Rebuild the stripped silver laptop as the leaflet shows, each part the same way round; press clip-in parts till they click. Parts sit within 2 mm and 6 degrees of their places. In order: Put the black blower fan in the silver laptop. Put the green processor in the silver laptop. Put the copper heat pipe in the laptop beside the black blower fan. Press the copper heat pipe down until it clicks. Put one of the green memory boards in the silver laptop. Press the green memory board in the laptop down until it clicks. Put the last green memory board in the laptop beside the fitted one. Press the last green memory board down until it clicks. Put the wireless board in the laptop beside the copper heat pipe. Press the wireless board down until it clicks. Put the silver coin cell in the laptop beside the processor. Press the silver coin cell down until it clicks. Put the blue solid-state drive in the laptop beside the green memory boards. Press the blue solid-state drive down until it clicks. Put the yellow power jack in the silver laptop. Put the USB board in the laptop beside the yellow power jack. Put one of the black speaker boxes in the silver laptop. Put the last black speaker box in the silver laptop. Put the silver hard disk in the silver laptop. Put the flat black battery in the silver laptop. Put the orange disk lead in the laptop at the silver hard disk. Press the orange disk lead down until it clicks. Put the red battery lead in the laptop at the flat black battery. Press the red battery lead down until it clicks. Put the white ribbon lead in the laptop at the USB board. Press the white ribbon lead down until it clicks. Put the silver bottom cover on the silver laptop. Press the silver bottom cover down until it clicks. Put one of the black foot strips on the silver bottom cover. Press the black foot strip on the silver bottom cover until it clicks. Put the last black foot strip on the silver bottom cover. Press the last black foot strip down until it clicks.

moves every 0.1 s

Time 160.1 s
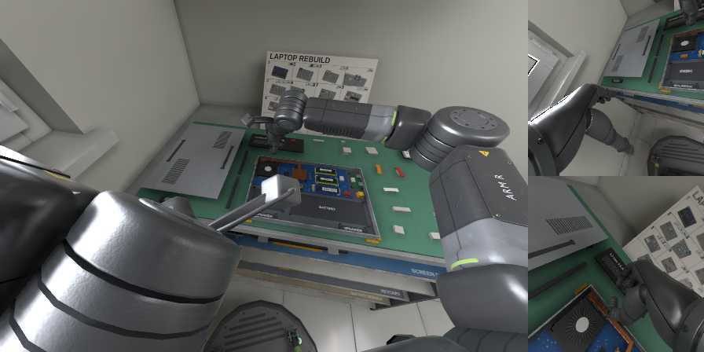C548 R512599374500600500483500598013t518527606i517566608m506543574r490540566l478539560e585545316 L477570278500600500559500419096t515512623i521394624m504394625r487393622l472396602e418493268 E489541

R500498498 B510509535
B506505520
hold
hold
hold
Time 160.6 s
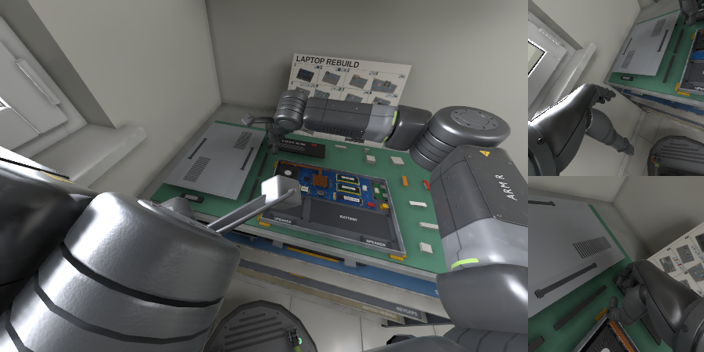C548 R512599373500600501483500598013t518527606i517566608m506543574r490540566l478539560e588545314 L477570278500600500559500419096t515512623i521394624m504394625r487393622l472396602e421493269 E489541

hold
hold
hold
hold
hold
hold
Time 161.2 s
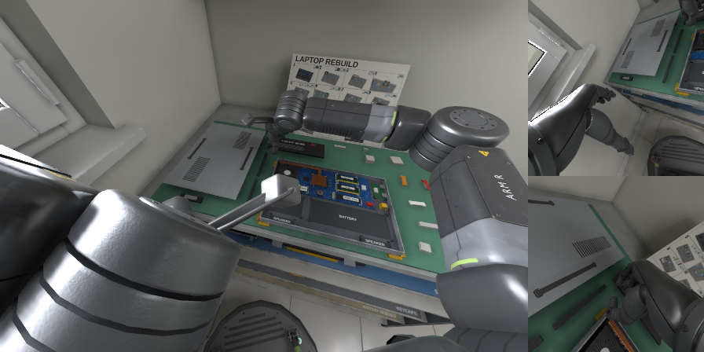C548 R512599374500600500483500598013t518527606i517566608m506543574r490540566l478539560e588545314 L477570278500600500559500419096t515512623i521394624m504394625r487393622l472396602e420493269 E489541

Rt500498504i499503505
Rt500489513i497514514
Rt500476517i497529516
Rt499467512i499532509
Rt500473504i501520502
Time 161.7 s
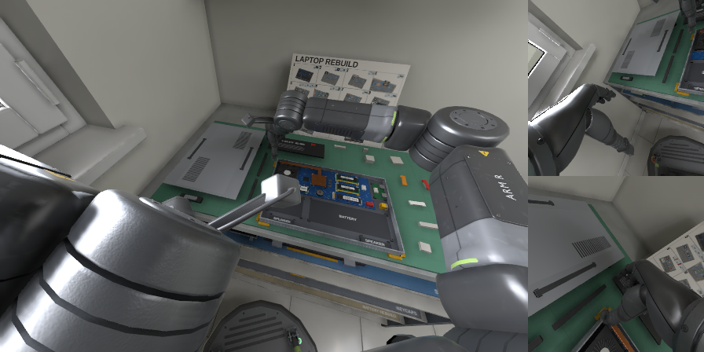C548 R512599374500600500483500598058t517498624i514599625m506543574r490540566l478539560e588545314 L477570278500600500559500419096t515512623i521394624m504394625r487393622l472396602e420493269 E489541

Rt498485500i501510499
Rt498493499
hold
hold
Rt499506501i500498500 L497497506
Rt500510501i500493501 L493496515
